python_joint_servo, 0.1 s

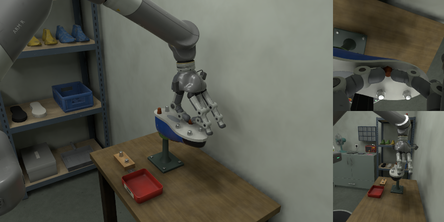R joints -15 39 -19 84 -15 66 61, 692 -20 224, 3 -16 -99, 17 -97 16, 8, tips 0 -18 158, 30 102 174, 0 14 160, -30 95 176. Torso joints 747. Camera 128 -649 644, 54 73 -41, 81 -59 0
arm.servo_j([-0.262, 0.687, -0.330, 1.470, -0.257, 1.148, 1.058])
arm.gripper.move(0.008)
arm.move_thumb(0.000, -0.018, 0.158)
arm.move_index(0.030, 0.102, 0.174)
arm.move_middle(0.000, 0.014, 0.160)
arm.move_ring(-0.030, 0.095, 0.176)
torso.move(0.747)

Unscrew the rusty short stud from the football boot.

arm.servo_j([-0.200, 0.638, -0.241, 1.538, -0.276, 1.043, 0.766])
arm.gripper.move(0.000)
arm.move_thumb(0.000, 0.001, 0.146)
arm.move_index(0.030, 0.104, 0.172)
arm.move_middle(0.000, -0.013, 0.141)
